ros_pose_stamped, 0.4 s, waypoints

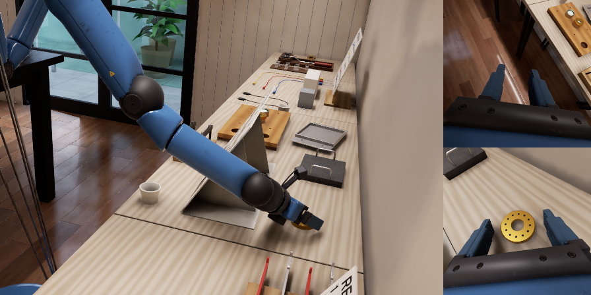R 532 -652 27, 83 -8 -56, -10 -100 0, 87. L 490 309 321, 74 -5 -67, -7 -100 0, 42. Base. Camera -347 -1165 603, 67 63 -38, 71 -70 10
right_pose: {position: {x: 0.5315, y: -0.6523, z: 0.0272}, orientation: {x: 0.881, y: -0.043, z: 0.471, w: 0.025}}
right_gripper: {position: 0.0874}
left_pose: {position: {x: 0.4905, y: 0.3094, z: 0.3206}, orientation: {x: 0.914, y: -0.030, z: 0.404, w: 0.015}}
left_gripper: {position: 0.0423}
base: {forward: 0.0000, left: 0.0000, turn_left: 0.000}

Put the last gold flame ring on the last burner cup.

right_pose: {position: {x: 0.5369, y: -0.6522, z: 0.0216}, orientation: {x: 0.881, y: -0.043, z: 0.470, w: 0.025}}
left_pose: {position: {x: 0.4904, y: 0.3096, z: 0.3205}, orientation: {x: 0.914, y: -0.030, z: 0.404, w: 0.015}}
base: {forward: 0.0001, left: 0.0000, turn_left: 0.001}
